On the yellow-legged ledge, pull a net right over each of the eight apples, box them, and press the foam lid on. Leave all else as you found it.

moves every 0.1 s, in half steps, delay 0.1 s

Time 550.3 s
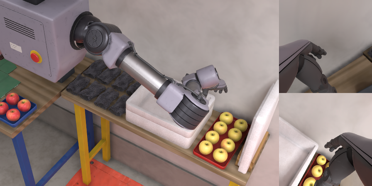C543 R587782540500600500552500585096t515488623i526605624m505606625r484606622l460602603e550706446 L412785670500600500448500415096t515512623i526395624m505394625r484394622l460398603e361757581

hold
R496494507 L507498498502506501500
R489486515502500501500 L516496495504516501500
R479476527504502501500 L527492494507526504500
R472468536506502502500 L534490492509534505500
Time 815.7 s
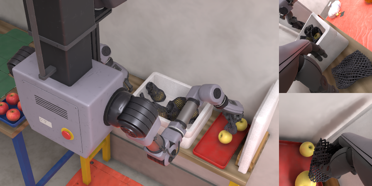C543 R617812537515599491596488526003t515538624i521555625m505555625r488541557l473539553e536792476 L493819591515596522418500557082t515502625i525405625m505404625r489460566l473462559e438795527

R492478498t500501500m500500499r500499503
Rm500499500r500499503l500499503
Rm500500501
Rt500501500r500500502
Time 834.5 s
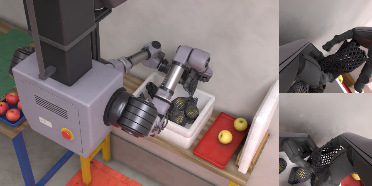C543 R576789573473596506568515572096t515488623i526606624m505606625r489540566l473537560e526780500 L572798577544531416414488451006t515466624i521446625m505445625r489460565l473462559e475758550

R500500500
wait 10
Rt500505501i500495501m500499500
Rt500508501i499492501m500495500
Rt500511501i499490501m500492500
Rt500510500i499490500m500490500
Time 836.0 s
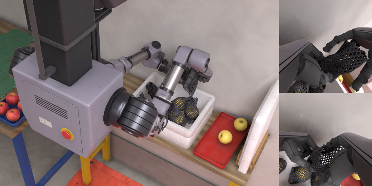C543 R576790573473596506568515572088t515497624i525597625m505601625r489540566l473537560e526780500 L572798577544531416414488451006t515466624i521446625m505445625r489460565l473462559e475758550

Rt500510500i499490500m500490500
Rt500511500i499490500m500489500
Rt500511500i499490500m500489500
Rt500511500i499489500m500489500
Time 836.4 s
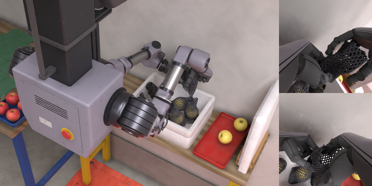C543 R576790573473596506568515572065t515508624i524586625m505589625r489540566l473537560e526780500 L572798577544531416414488451006t515466624i521446625m505445625r489460565l473462559e475758550

Rt500511500i499489500m500489500
Rt500510500i499489500m500489500
Rt500509500i499489500m500489500
Rt500509500i499489500m500489500
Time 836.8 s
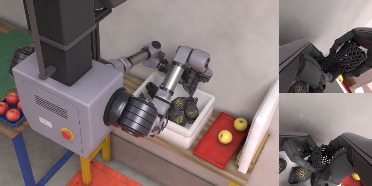C543 R576790573473596506568515572035t515522625i523570626m505573625r489540566l473537560e526780500 L572798577544531416414488451006t515466624i521446625m505445625r489460565l473462559e475758550

Rt500510500i499489500m500489500
Rt500511500i499494500m500489500
Rt500504500i499494500m500495500
Rt500504500m500495500
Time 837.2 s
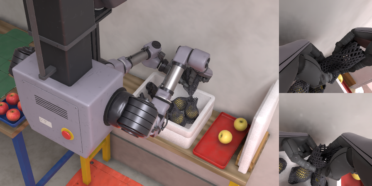C543 R576790573473596506568515572013t515533625i522561626m505561626r489540566l473537560e526780500 L572798577544531416414488451006t515466624i521446625m505445625r489460565l473462559e475758550

Rt501507498i500495499m500496499
Rt503523491i499488495m500489495r500500498l500500498
Rt504529487i499484494m500486493r500500497
Rt502520492i499489496m500491496l500500497
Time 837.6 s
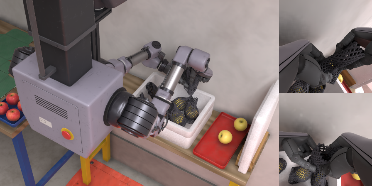C543 R576790573473596506568515572001t515539623i521557625m505554623r489540564l473537558e526780500 L572798577544531416414488451006t515466624i521446625m505445625r489460565l473462559e475758550

Rt502515494i499490496m500495498r500500497
Rt501511496i499492497m500497499r500500497l500500498
Rt501507498i499494498m500498500l500500498
Rt500505499i500495499m500499500r500500497l500500498
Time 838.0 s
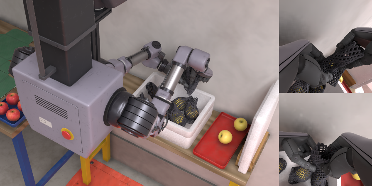C543 R576790573473596506568515572002t515539623i521557625m505555624r489540561l473538555e526780500 L572798577544531416414488451006t515466624i521446625m505445625r489460565l473462559e475758550

Rt500502500i500496499m500500501l500500498
Rr500501498l500501499 Lt500506501i501493502m500493502
R501500498t500502500r500501500 Lt500521502i502476503m500476503r500500501
R504500495r500500502l500501501 Lt500532501i503463501m500465501l500500501
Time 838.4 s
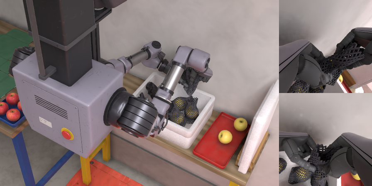C543 R576790573473596506568515572003t515538624i521556626m505556625r488541558l473538554e526780500 L572798577544531416414488451023t515474625i522437627m505436627r489460565l473462559e475758550

R505502491t500502499r500500503l500500502 Lt500528499i503472499m500473499
R509502484t500502499r500499503l500500502 Li502482498m500482498
R514502475r500500503l500500502
R519504464t500502500i500498500 L491502501504504499500
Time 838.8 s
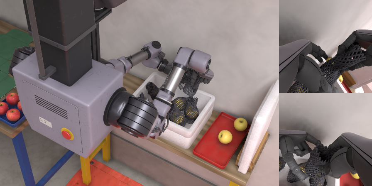C543 R577790570473596506568515572004t515537624i521556625m505555625r489541562l473538556e528782498 L572798577544531416414488451080t515501624i525406626m505406626r489460566l473462559e475758550

R524504457r500500502l500499502 L480506504513508500500t500501500
R538504445497506495500t500502500 L462512507521514498500
R557500430495514488500 L449514510528518498500
R572506422495520484500i500497499 L440516511534522498500
